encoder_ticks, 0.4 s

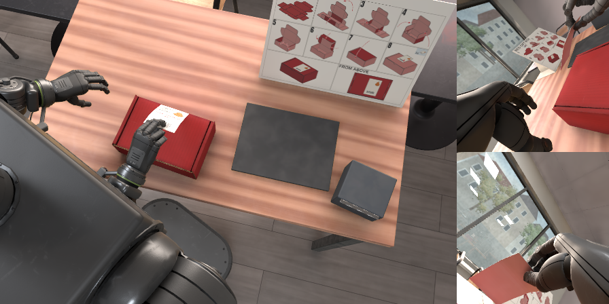R joints -22 -1 -57 85 49 56 -70, 291 103 986, 87 8 -49, 47 15 87, 0, tips 12 37 104, 20 46 104, 5 46 104, -9 36 47, -18 35 43. L joints -59 48 5 119 -35 0 67, 265 300 942, 32 -13 -94, -87 35 -34, 47, tips 13 -10 105, 18 -69 105, 3 -69 105, -11 -69 102, -23 -70 92. Torso joints 926. Base. Camera 138 -223 1812, 23 19 -95, 61 -80 -1
1793,2035,1404,3012,2601,2686,1256,0,12,37,104,20,46,104,5,46,104,-9,36,47,-18,35,43,1380,2589,2101,3403,1654,2051,2810,47,13,-10,105,18,-69,105,3,-69,105,-11,-69,102,-23,-70,92,926,0,0,2048

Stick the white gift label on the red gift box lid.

1849,2018,1368,2891,2632,2780,1275,0,10,43,102,19,42,102,5,41,102,-9,36,47,-18,35,43,1619,2757,1795,3454,1760,1828,2783,34,13,-16,104,18,-61,105,3,-61,105,-11,-62,102,-23,-63,92,926,0,0,2048
